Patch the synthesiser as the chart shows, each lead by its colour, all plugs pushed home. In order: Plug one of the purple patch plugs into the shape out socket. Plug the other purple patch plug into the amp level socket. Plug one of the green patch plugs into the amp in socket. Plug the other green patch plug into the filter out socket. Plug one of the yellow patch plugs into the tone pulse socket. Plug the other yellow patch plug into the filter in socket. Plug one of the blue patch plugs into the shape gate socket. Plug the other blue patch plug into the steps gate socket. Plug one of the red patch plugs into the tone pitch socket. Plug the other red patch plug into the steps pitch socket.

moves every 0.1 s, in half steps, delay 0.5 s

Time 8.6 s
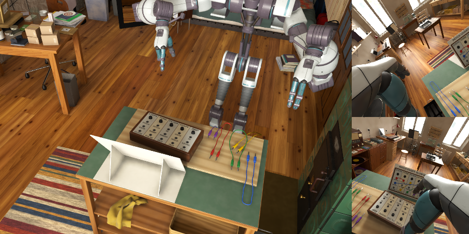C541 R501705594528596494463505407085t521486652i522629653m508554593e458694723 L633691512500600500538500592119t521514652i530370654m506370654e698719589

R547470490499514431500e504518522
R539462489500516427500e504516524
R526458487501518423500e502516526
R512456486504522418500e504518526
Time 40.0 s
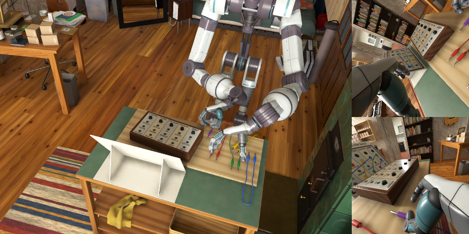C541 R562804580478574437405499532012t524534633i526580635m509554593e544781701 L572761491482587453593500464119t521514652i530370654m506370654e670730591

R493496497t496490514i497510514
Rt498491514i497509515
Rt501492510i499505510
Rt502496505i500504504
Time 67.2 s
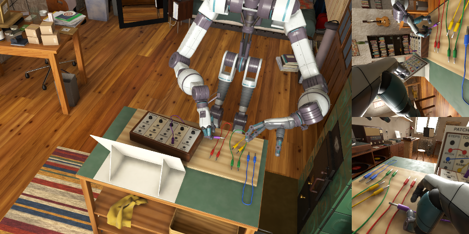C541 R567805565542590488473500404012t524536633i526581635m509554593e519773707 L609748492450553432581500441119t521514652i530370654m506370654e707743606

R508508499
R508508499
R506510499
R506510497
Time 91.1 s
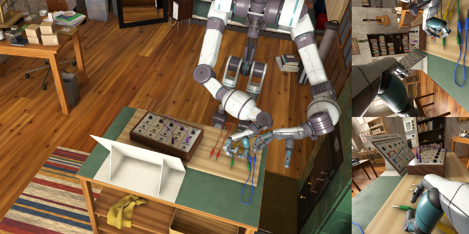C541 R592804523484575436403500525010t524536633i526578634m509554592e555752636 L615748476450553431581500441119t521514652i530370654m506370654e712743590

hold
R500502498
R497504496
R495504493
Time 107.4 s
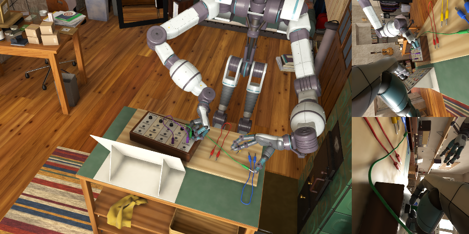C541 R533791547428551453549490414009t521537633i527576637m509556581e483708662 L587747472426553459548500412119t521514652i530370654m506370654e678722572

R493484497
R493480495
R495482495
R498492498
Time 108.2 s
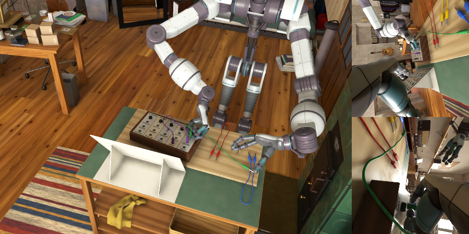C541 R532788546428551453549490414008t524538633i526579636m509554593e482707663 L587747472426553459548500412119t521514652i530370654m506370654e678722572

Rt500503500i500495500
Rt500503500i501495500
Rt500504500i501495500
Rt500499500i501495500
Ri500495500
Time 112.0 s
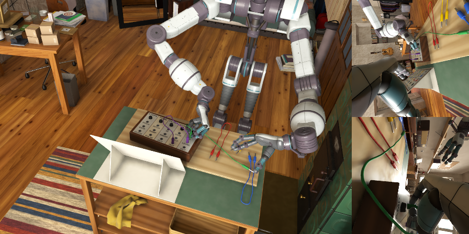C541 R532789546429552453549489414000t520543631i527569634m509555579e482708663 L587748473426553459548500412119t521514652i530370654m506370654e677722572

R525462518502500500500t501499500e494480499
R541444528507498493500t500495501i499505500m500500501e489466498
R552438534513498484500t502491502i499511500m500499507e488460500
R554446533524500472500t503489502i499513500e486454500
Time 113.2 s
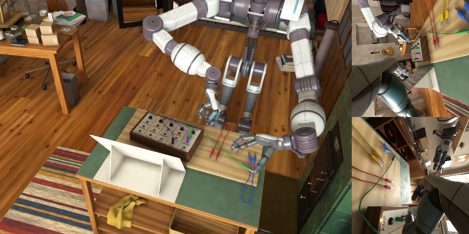C541 R550771557449579467549496413028t523524637i525590636m509554590e477694664 L587747472426553459548500412119t521514652i530370654m506370654e678722572

hold
Rt501500500
R502496500t500498503i500501503 L498498500
R504476497t499495508i499502507e499482496 L482486499
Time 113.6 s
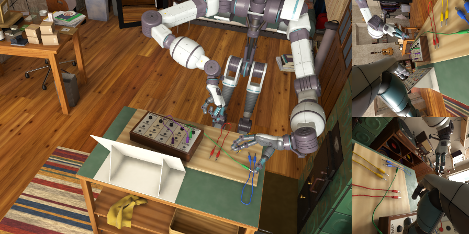C541 R557767561464591479550499413035t521520641i523596641m509554592e476688664 L587747472426553459548500412119t521514652i530370654m506370654e678722572

R507452491500502498500t499494511i499507512e501468492 L460470501
R518430475504512489500t497494509i499506509e510462474 L433448501
R529424457511524480500t500497506i500505505e523466456 L413438502
R539442441515536469500t503499502e533484446 L399428501
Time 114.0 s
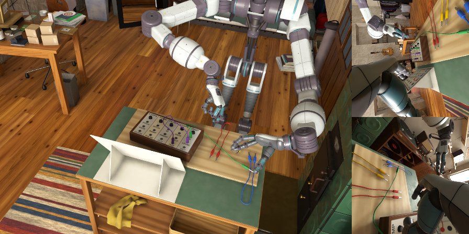C541 R557767561465591480550500413035t523520640i523597642m509554592e476688664 L587747472426553459548500412119t521514652i530370654m506370654e678722572

R544464434514542461500t503499501e537506445 L396424499
R546490435513546457500e536528451 L397430501
R544504436509546458500t498499500e535542458 L401436503
R544510436503546457500e535550468 L411438503
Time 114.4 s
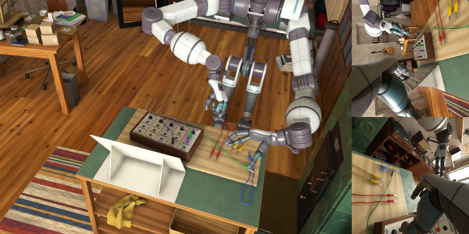C541 R560756557469593483545499410047t521512651i522604654m509554592e476682662 L576739473426553459548500412119t521514652i530370654m506370654e673719570

R544524438499546458500e532560476 L427458502
R545536440495546456500e533574480 L448484503
R546546437491546457500e534586486 L465496500
R546558437485548458500e541598493 L486502498
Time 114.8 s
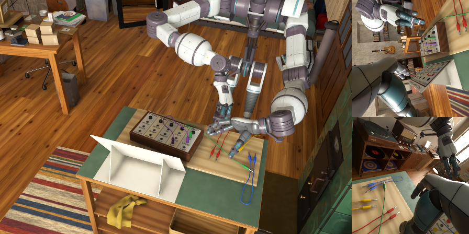C541 R570750544494600500514501401049t524511653i522606655m509554592e484683650 L555724473426553460548500412119t521514652i530370654m506370654e657707568

R549568439483548460500e550610498
R549582441480546463500e561622502 L502498500
R547602443478542465500e574634508
R540614451477536471500e578630515 L500502500
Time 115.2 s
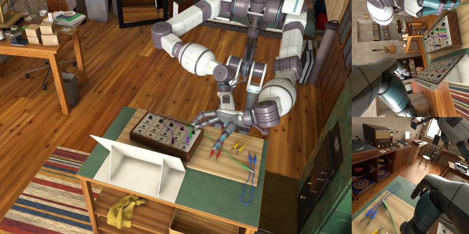C541 R581755531525597496480501402049t522511653i522606655m509554592e491694644 L540717474426553459548500412119t521514652i530370654m506370654e644694568

R532610460480528479500e578612517
R522600476488518488500e563584516
R514586487e549558512
R507562493494504501500e532534507
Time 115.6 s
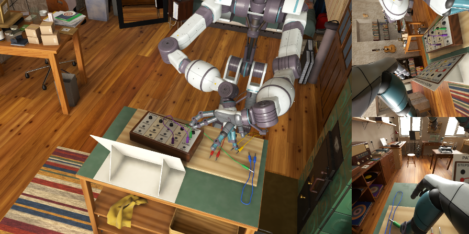C541 R592770516546585474449502414049t522511653i522606655m509554592e502716641 L539717474426553459548500412119t521514652i530370654m506370654e642692568

R506542497
R502524500
hold
hold
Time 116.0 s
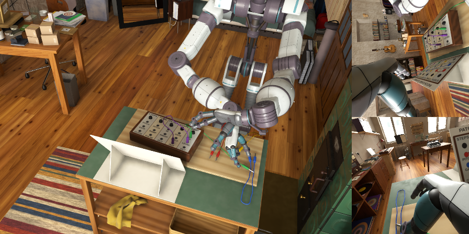C541 R598791508552575458435502424049t522511653i522606655m509554592e517738643 L539717474426553459548500412119t521514652i530370654m506370654e642693568

hold
hold
hold
R502502500
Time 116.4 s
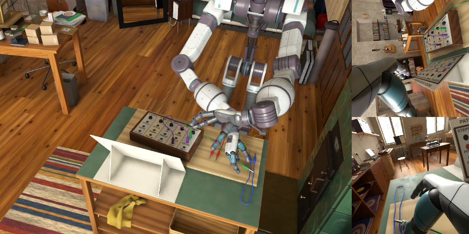C541 R598799507551574456434500424049t522511653i522606655m509554592e522743644 L539717474426553459548500412119t521514652i530370654m506370654e642692568

R502506500496500503500
R504510499
R504512499496500503500
R504510497496500503500
R502512500496500503500
R502512500498500502500
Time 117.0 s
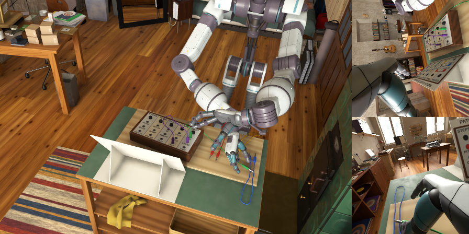C541 R599799507550574456434499425049t522511653i522606655m509554592e522743644 L539717474426553459548500412119t521514652i530370654m506370654e642692568

R502512500
R502512500
R500512500
R500512500
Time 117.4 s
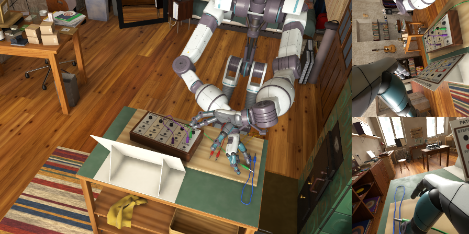C541 R599802507549574454435496424049t522511653i522606655m509554592e524745645 L539717474426553459548500412119t521514652i530370654m506370654e642692568

R500512500
R500500500
Rt498500500
hold
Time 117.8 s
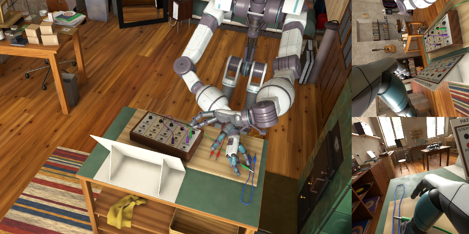C541 R600804507548574454435495424049t522511653i522606655m509554592e526746645 L539717474426553459548500412119t521514652i530370654m506370654e642692568

hold
hold
hold
R494500491
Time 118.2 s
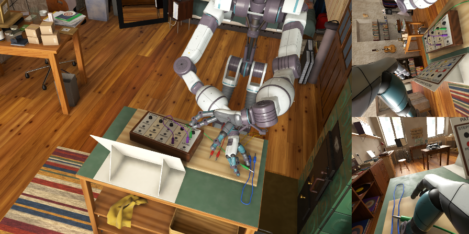C541 R599805507549574454435496424049t522511653i522606655m509554592e526747646 L539717474426553459548500412119t521514652i530370654m506370654e642692568

R487500482
R482500477
R482502479
R483500481e498488490
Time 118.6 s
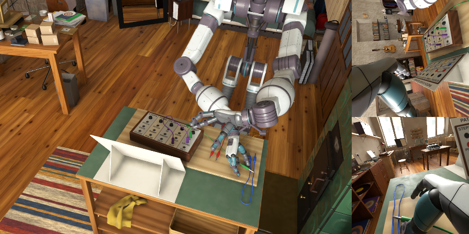C541 R600805507548574454435495424049t521511653i522606655m509554592e526747645 L539717474426553459548500412119t521514652i530370654m506370654e642692568

R483500483t499502500
hold
Rt500501500
hold
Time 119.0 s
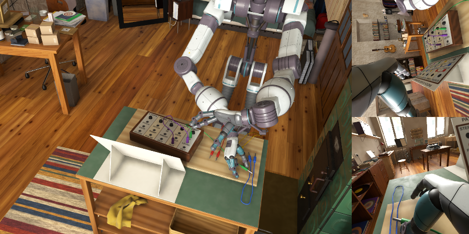C541 R597805503548574454435495424050t522510653i522606655m509554592e526746644 L539717474426553459548500412119t521514652i530370654m506370654e642692568

hold
hold
R500496502i500497497
R501492504i500493492
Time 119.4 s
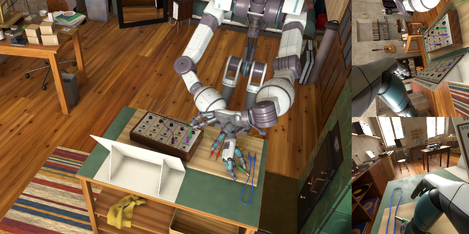C541 R594805501548574454435495424049t521510653i522606655m509554592e526744642 L539717474426553459548500412119t521514652i530370654m506370654e642692568

R501490508502500498500i501491487
R502492512i502491484
R502496514i502492489
R500500514502500500500i502491494
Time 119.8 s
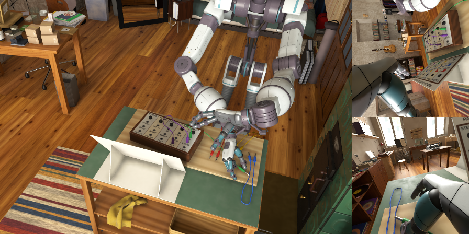C541 R594805501548574454435495425049t521510653i522606655m509554592e526744642 L539717474426553459548500412119t521514652i530370654m506370654e642692568

R500500514i501491499
R500500514i501495500
R502504514i500495500
R502502514502500498500t501511497i501495498m500500499
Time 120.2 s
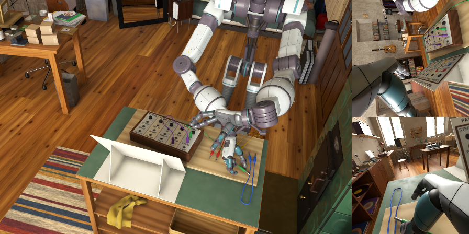C541 R595803503549574454434496425042t521510653i524593638m509554592e525744643 L539717474426553459548500412119t521514652i530370654m506370654e642692568

R502502514t500506493i500499500m500500501e490496504
R500504512t502507487i500500501
R502504512502500500500t502505484i500501501
R502506514t502508487
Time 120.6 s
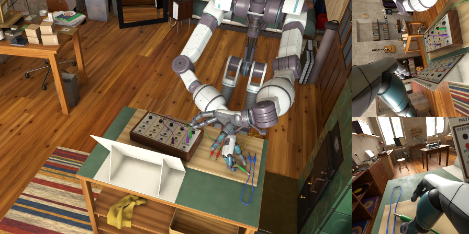C541 R595803506549574455434497425038t521510653i526584635m509554592e523745645 L539717474426553459548500412119t521514652i530370654m506370654e642692568

R501502508502500498500t501509493
Rt500510498
Rt500506499
Rt500504500
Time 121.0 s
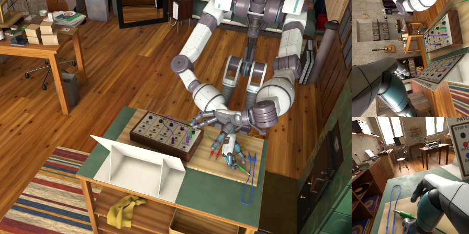C541 R595804509550574455434498425027t523520643i526581635m509554593e522745647 L539717474426553459548500412119t521514652i530370654m506370654e642692568

Rt500503500
R500502500t500502499i500496499m500500499
R504504499500502500500t500499500i499500500
R508506499500506500500t500501499i500499499
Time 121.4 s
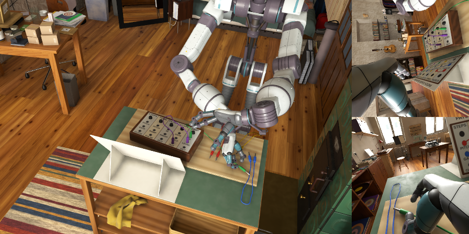C541 R596804510551574456434500425016t524531634i526581635m509554593e521745648 L539717474426553459548500412119t521514652i530370654m506370654e642692568

R510506498500510500500t500501500i500502500
R510506498500510500500
R510506496500510500500
R510506496500510502500
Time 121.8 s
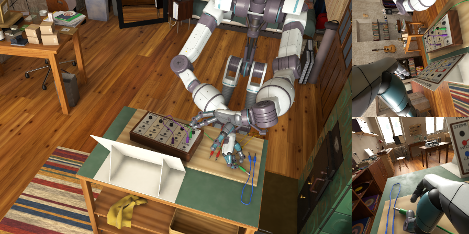C541 R596804510550574456434500425011t524535633i526579635m509554593e521745648 L539717474426553459548500412119t521514652i530370654m506370654e642692568

R510508498500508502500
R510508498500508500500
R510508496500508500500
R507508495500506500500
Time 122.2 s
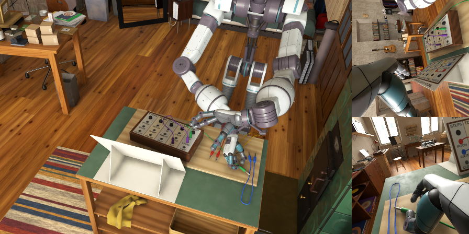C541 R597805509548574453430500429011t524536633i526581635m509554592e525748648 L539717474426553459548500412119t521514652i530370654m506370654e642692568

R505508495
R505510495
R506510497
R504510497e505498495
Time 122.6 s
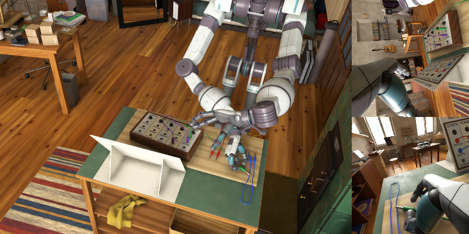C541 R599807509545574450425500434011t524536633i526581635m509554592e529750647 L539717474426553459548500412119t521514652i530370654m506370654e642692568

R502510498e505498495
R500510498m499500501e506500497
R500500500 L500500500
hold
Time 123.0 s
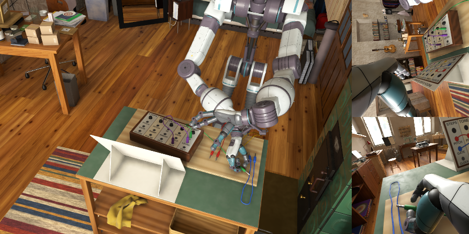C541 R601809508544574449424500435011t524536633i526581635m509554592e532752646 L539717474426553459548500412119t521514652i530370654m506370654e642692568

hold
hold
hold
hold
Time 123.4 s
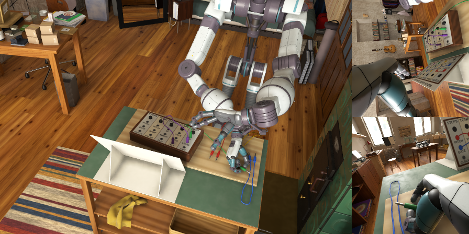C541 R601810507544574449424500435011t525536632i526581635m508554592e533751646 L539717474426553459548500412119t521514652i530370654m506370654e642692568

Rm501501501
hold
hold
Rm500500501
